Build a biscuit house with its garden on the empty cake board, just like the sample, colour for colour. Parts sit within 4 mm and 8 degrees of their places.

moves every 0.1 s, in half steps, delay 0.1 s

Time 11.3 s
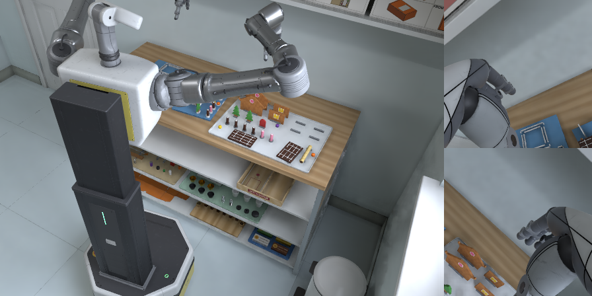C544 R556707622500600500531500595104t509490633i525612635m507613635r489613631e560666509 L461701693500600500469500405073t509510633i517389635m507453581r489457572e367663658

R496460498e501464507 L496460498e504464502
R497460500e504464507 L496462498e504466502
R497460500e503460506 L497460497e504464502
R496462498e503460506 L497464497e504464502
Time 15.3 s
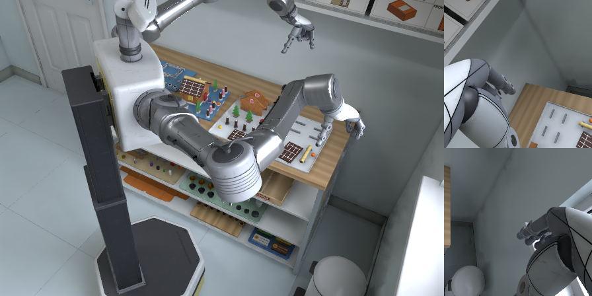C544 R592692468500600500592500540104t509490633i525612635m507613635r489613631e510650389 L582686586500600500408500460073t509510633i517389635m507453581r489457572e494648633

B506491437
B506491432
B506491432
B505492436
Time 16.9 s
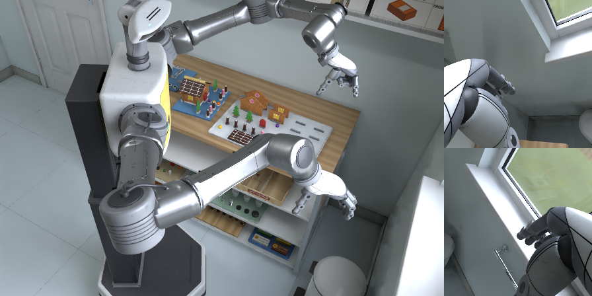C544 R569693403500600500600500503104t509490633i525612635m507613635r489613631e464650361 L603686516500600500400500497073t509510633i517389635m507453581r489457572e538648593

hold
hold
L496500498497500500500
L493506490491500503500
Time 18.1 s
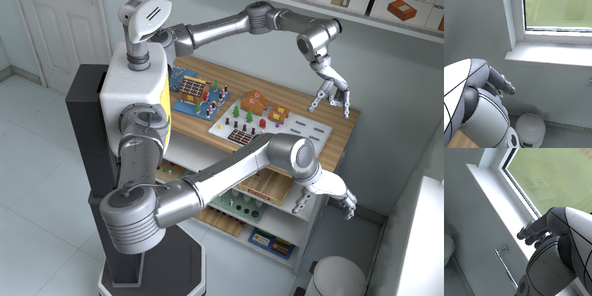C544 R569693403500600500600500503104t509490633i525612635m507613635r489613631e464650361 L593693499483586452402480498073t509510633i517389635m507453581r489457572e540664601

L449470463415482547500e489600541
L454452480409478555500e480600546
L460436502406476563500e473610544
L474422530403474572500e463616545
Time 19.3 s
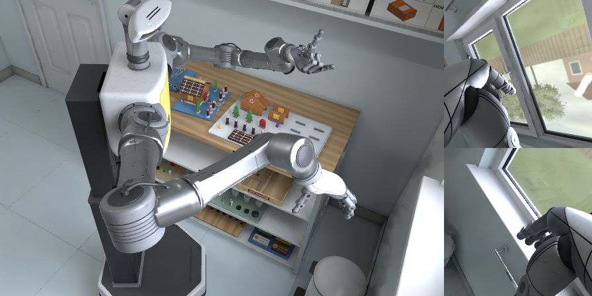C544 R569693403500600500600500503104t509490633i525612635m507613635r489613631e464649361 L592657540554422468482453586073t509510633i517389635m507453580r489457571e508725632

L502590715386476580500
L481612702389474574500e378566519
L461628684392472569500e378550519
L442634667395468563500e379538514
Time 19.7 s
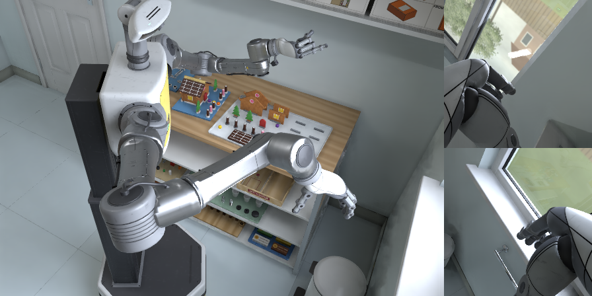C544 R569693404500600500600500503104t509490633i525612635m507613635r489613631e464649361 L594678588591469529477521595073t509510633i517389635m507453580r489457571e481740640

L426636646400464558500e382526512
L411634627408462554500e385514512
L400630607416460551500e391500512
L395626593423458550500e399486515
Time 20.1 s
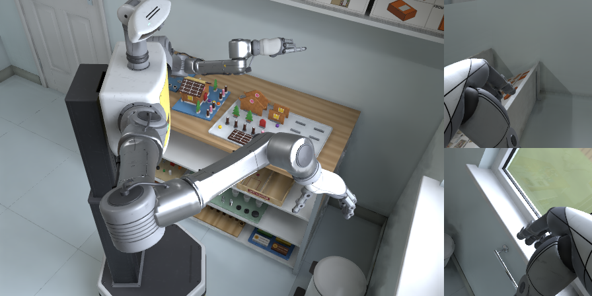C544 R569693404500600500600500503104t509490633i525612635m507613635r489613631e464650361 L579710621580539546440560553073t509510633i517389635m507453580r489457571e454745644

L394618580429456550500e410470518
L396610567436456549500e423458523
L399596556445458546500e434450526
L407580546453460544500e448446527
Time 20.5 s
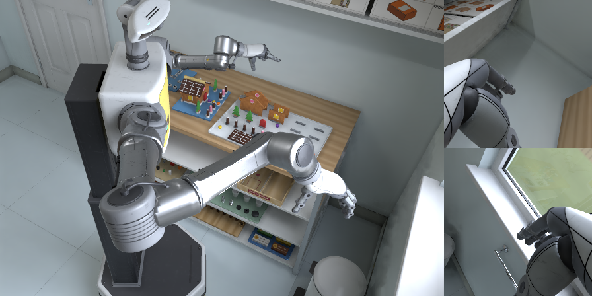C544 R569692404500600500600500503104t509490633i525612635m507613635r489613631e465650361 L555738638545584531412547499073t509510633i517389635m507453580r489457571e433739647

L418562536462464538500e461444526
L430550527471468533500e471450522
L441538522476474528500e480458519
L453526517482480522500e487464515
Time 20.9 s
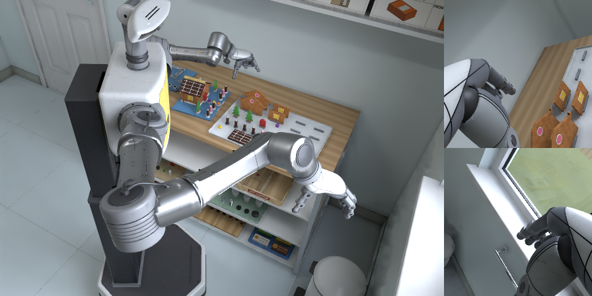C544 R569693404500600500600500503104t509490633i525612635m507613635r489613631e465650361 L536753645514598510408517465073t509510633i517389635m507453580r489457571e422729652

L464518512488484517500e493472512
L476510506491488511500e497480508
L486506502
hold
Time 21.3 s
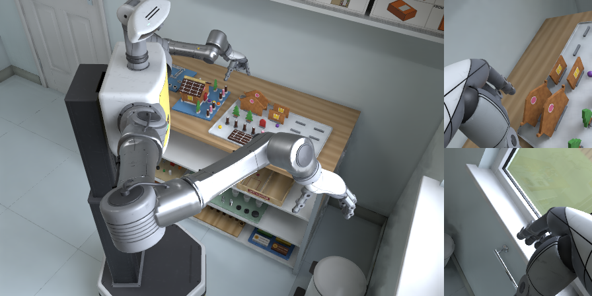C544 R569693404500600500600500503104t509490633i525612635m507613635r489613631e465650361 L528758647501600500412501452073t509510633i517389635m507453580r489457571e419723654

hold
hold
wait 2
L496496498
hold
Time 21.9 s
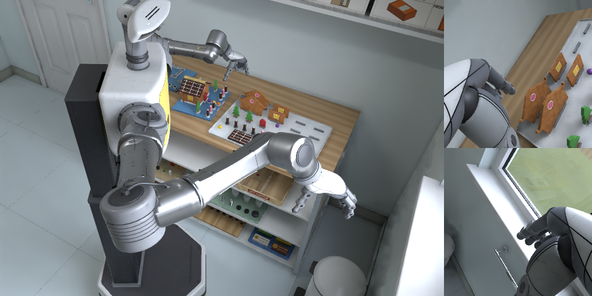C544 R569693404500600500600500503104t509490633i525612635m507613635r489613631e465650361 L528759647500600500412500452073t509510633i517389635m507453580r489457571e419723654

hold
hold
L510508502500490500500t501495501i500503501
L524518505500480500500t501492501i499506501
L534526507501472499500t502490500i500509500
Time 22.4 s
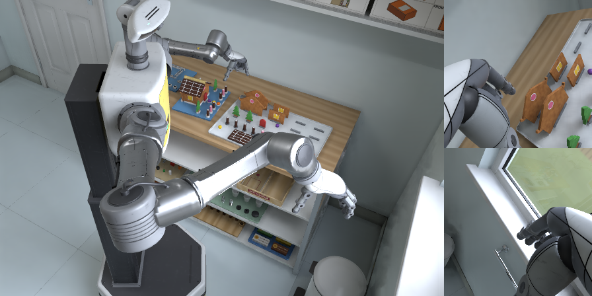C544 R569692404500600500600500503104t509490633i525612635m507613635r489613631e465650361 L528759647500600500414500450071t509509633i517390635m507453580r489457571e420724654

L541532508503468497500t502490500i500510500
L542540507503466497500t502490500i500509499
L541544508503464497500t502490500i500509500
L541548508503464497500t502490500i500510500
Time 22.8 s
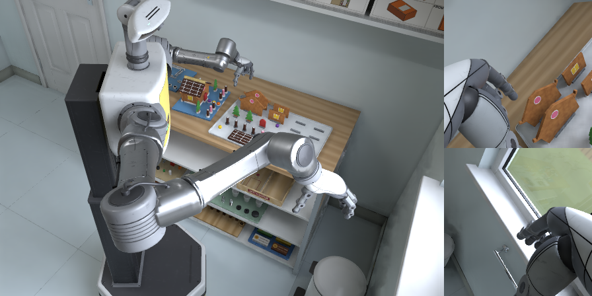C544 R569693404500600500600500503104t509490633i525612635m507613635r489613631e465650361 L537766649501600501427502431051t511496634i516403636m507453580r489457571e432733652

L542552507503466497500t502489500i500510500
L537556507504470499500t502490500i500511500
L528554504503476500500t502491500i500511500e543534473
L516540502501484499500t501493500i500511500e527520482
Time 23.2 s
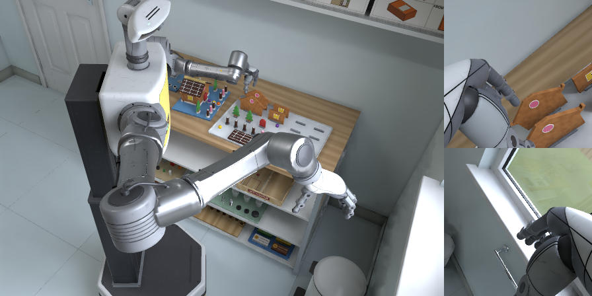C544 R569693404500600500600500503104t509490633i525612635m507613635r489613631e465650361 L546778651502600504447504415031t513482634i516416635m507453580r489457571e445744645

L507524502t501493500i500505500
L500512500501498499500t500501500
Lt500498500i500506499m500500499r500500499
Lt500501500i500502500m500499500r501500500
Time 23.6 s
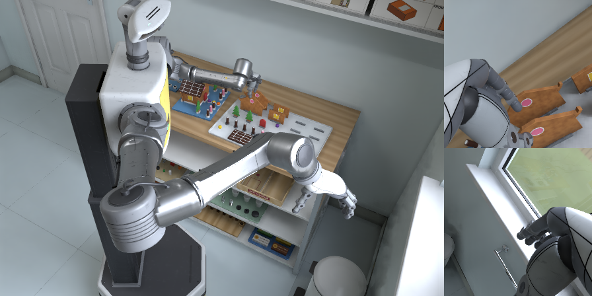C544 R569693404500600500600500503104t509490633i525612635m507613635r489613631e465650361 L549784651502600504454505411020t514475634i517425636m507453580r489457571e449747642

Lt501496500i500501500
L499502501t500498500i500501500m500500501
L499518501t500499500i499500500r499500500
L500536500499500499500
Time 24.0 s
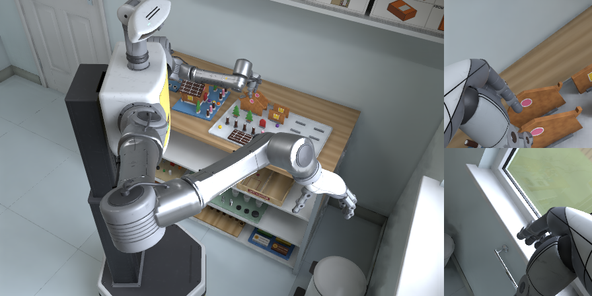C544 R569693404500600500600500503104t509490633i525612635m507613635r489613631e465650361 L549785651502600505454505411017t515473634i517427635m507453580r490457571e449747642

L500538500t500496499i500504499m500500499r500500499
L499528501t500499500i500501500r501500500
L499512501t500499500i500501500r501500500
L497502500t500496499i501504499m500500499r500500499
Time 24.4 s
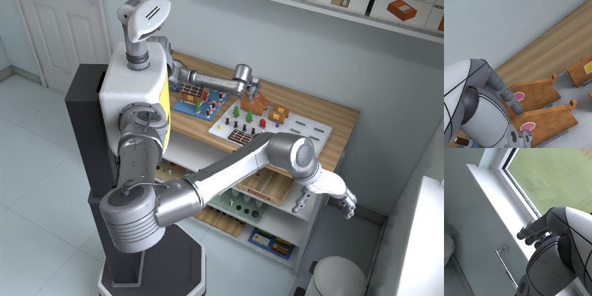C544 R569693404500600500600500503104t509490633i525612635m507613635r489613631e465650361 L549792651502600504454505411014t515471634i516429635m507453580r490457571e448750640

Lt500499500i500499500m500500501r499500500
hold
Li499499501
Lt501497500i500504500
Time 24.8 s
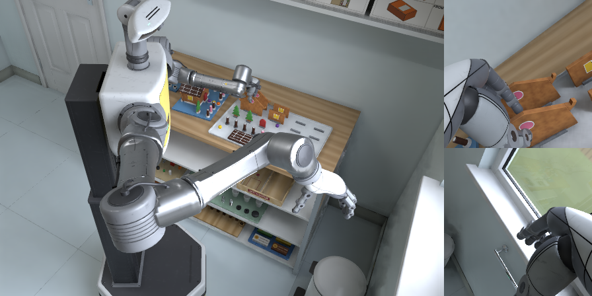C544 R569693404500600500600500503104t509490633i525612635m507613635r489613631e465650361 L549792651503600504454505411013t515471634i517429635m507453580r489457571e448750640

Lt501496500
Li500505500
Lt500497500i500504500
Lt500498501i500505500
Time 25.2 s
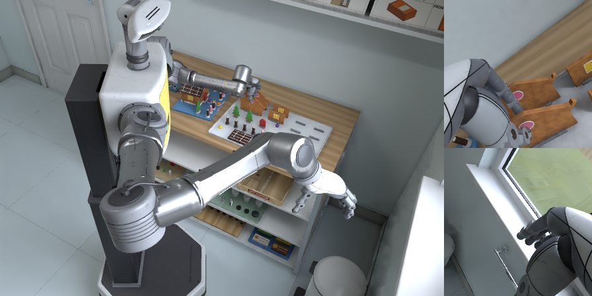C544 R569693404500600500600500503104t509490633i525612635m507613635r489613631e465650361 L549792651503600504454505411008t516467634i517433635m507453580r489457571e448750640

Lt500498501i500505500
Lt501496500i501505500
Lt501495500i501505500
Lt501495500i501505500
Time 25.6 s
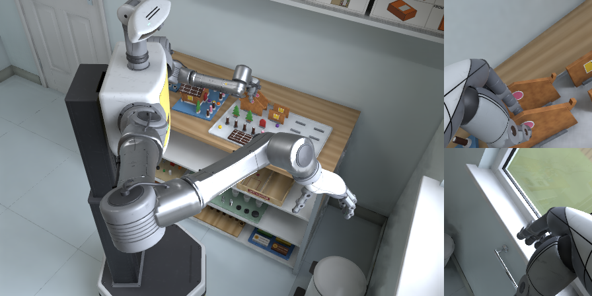C544 R569693404500600500600500503104t509490633i525612635m507613635r489613631e465650361 L549792651503600504454505411002t516465635i517439636m507453580r489457571e448750640

Lt501496500i501505500
Lt500497499i500504499
Lt501493498i501508497m500500498r500500498
Lt501489496i502511495m500500496r500500497
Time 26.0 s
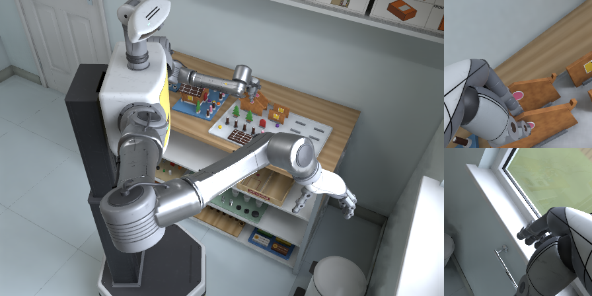C544 R569693404500600500600500503104t509490633i525612635m507613635r489613631e465650361 L549792651503600504454505411000t516462635i518442636m507453580r489457571e448750640

L499498501t501486495i501508496r500500497
L499490501t501487496i501506497m500500497r500500497
L499478501t502487496i501506497m500500497r500500497
L497470500t501487496i501506497m500500497r500500497
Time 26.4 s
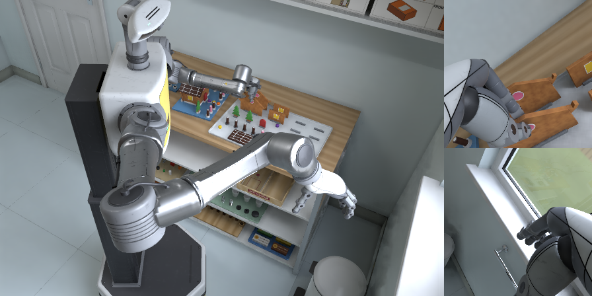C544 R569693404500600500600500503104t509490633i525612635m507613635r489613631e465650361 L549792652503600504454505411000t516463635i518445635m507453576r489457567e448750640

L499468499t502487496i501506497m500500497r500499497
L499480499t502487496i501506497m500500497r500499497
hold
L499498501t502487496i501506497m500500497r500499498
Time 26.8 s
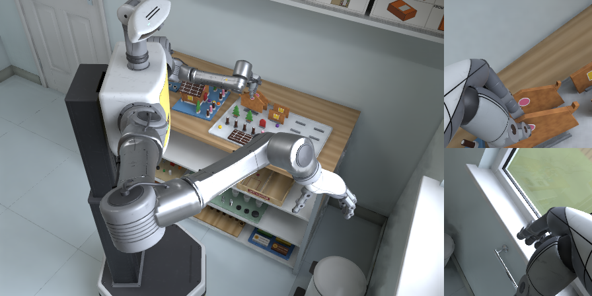C544 R569693404500600500600500503104t509490633i525612635m507613635r489613631e465650361 L549786651503600504454505411000t516463635i518445635m507453572r489456563e449749641

hold
hold
Li501505497m500499498r500499499
L488490508
